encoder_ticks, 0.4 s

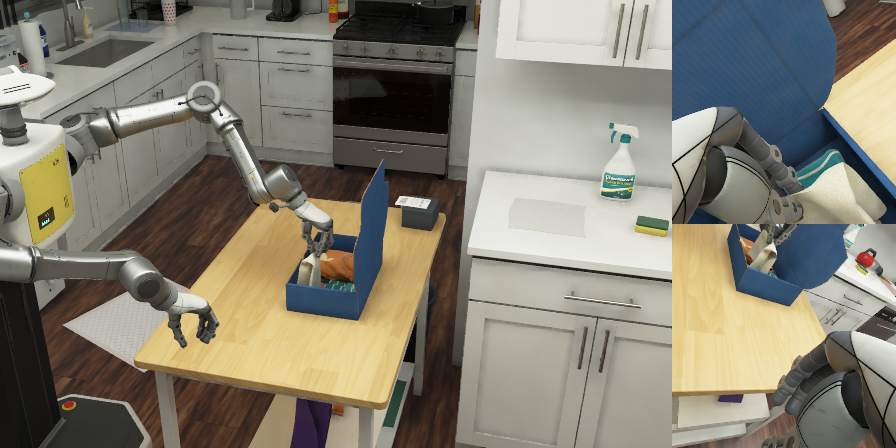R joints 79 80 -90 112 96 -33 -4, 635 -304 191, 0 0 -100, 65 76 0, 29, tips 15 28 135, 25 73 136, 7 73 135, -11 74 131. L joints 98 47 -124 84 63 -28 81, 814 220 161, 0 0 -100, -100 5 0, 0, tips 17 -39 135, 25 -54 136, 6 -56 135, -11 -52 132. Torso joints 744. Base. Camera 1273 -1701 1245, -18 87 -45, 98 21 0
2949,2961,1029,3327,3142,1669,1998,29,15,28,135,25,73,136,7,73,135,-11,74,131,3164,2583,638,3008,2766,1728,2969,0,17,-39,135,25,-54,136,6,-56,135,-11,-52,132,744,0,0,2048

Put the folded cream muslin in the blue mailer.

2948,2961,1028,3326,3142,1669,1997,29,15,28,134,25,73,135,7,73,135,-11,74,131,3079,2570,694,2955,2640,1729,3028,0,18,-52,130,24,-47,133,6,-52,134,-11,-53,132,745,0,0,2048
